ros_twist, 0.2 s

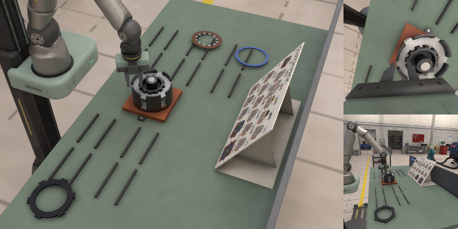R 417 -29 104, 0 0 -100, 87 49 0, 32. Base. Camera 1011 -1057 1178, -28 63 -73, 92 39 -1

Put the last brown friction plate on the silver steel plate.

twist: {linear: {x: 0.001, y: 0.002, z: 0.057}, angular: {x: 0.00, y: 0.00, z: 0.02}}
gripper: {position: 0.032}
cmd_vel: {linear: {x: 0.000, y: 0.000}, angular: {z: 0.00}}
